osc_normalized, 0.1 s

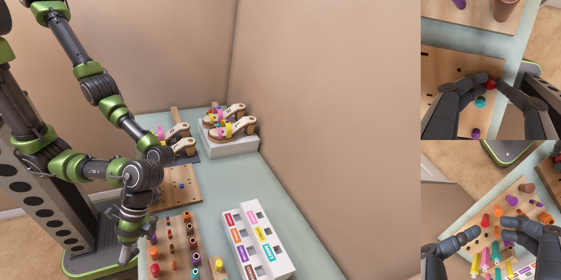R 302 -474 948, 0 1 -100, 58 81 0, 28, tips 0 -24 129, 12 22 130, -12 22 131. L 319 -257 837, 0 0 -100, -100 -9 0, 14, tips 0 17 144, 12 -13 145, -12 -14 145. Base. Camera 389 -747 1539, 25 72 -64, 96 -29 5

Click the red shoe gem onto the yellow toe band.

[0.000, 0.000, 0.000, 0.000, 0.000, 0.000, 0.55, 0.000, 0.000, 0.000, 0.000, 0.000, 0.000, 0.000, 0.000, 0.000, 0.002, 0.002, 0.064, 0.000, 0.000, 0.000, 1.00, 0.000, 0.000, 0.000, 0.000, 0.000, 0.000, 0.000, 0.000, 0.000, 0.000, 0.000, 0.000]
